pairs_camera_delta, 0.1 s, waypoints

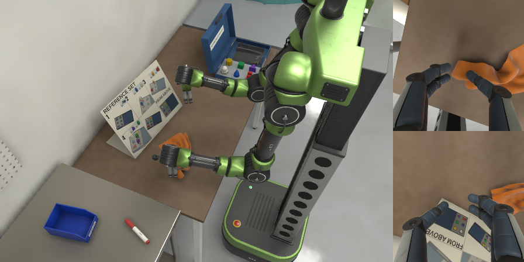R -41 -174 1672, 8 57 82, 4 82 -58, 36, tips 0 -27 146, 12 26 147, -12 26 147. L -105 177 1510, 1 62 78, -3 -78 62, 28, tips 0 23 146, 12 -22 147, -12 -22 147. Base. Camera 1363, -1 -62 -78

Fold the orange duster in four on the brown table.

R: position x=+0 y=+0 z=+0 thumb thumb_x=+0 thumb_y=+0 thumb_z=+0 index index_x=+0 index_y=+0 index_z=+0 middle middle_x=+0 middle_y=+0 middle_z=+0 | L: position x=+1 y=+16 z=+23 rotation rx=+0.3 ry=-0.7 rz=-0.6 thumb thumb_x=+0 thumb_y=+0 thumb_z=+0 index index_x=+0 index_y=+0 index_z=+0 middle middle_x=+0 middle_y=+0 middle_z=+0 | base forward=+0 left=+0 turn_left=+0.0
